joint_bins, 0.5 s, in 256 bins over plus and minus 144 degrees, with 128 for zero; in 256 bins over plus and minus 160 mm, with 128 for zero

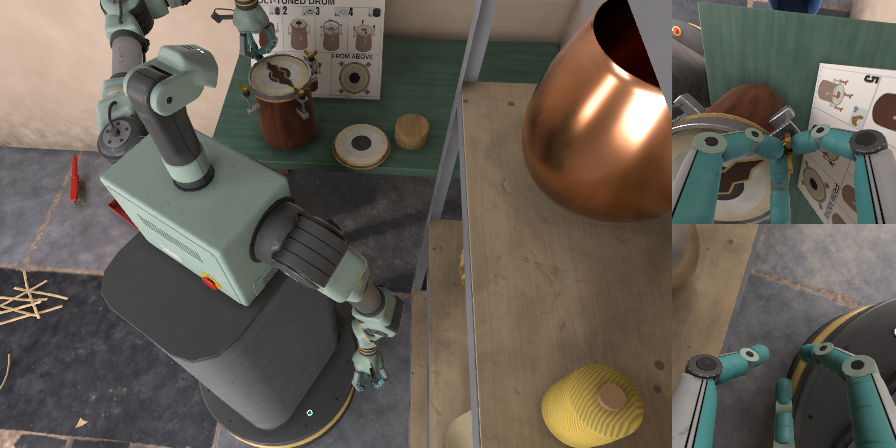R joints 17 20 -108 39 -134 47 117, 88 -314 333, -34 -25 -91, -28 95 -15, 36, tips 0 -26 146, 22 13 147, -22 13 147. L joints 104 49 -101 83 -117 112 60, 543 349 992, 0 0 -100, 45 89 0, 9, tips 0 16 131, 8 -5 129, -7 -10 130. Torso joints 337. Base. Camera -223 -482 1839, 42 33 -85, 56 -83 -4

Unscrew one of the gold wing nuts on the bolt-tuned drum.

128 128 128 128 128 128 128 64 128 128 128 128 128 128 128 128 128 125 128 133 127 124 132 179 0 128 128 128 128 128 128 128 128 128 128 128 128 128
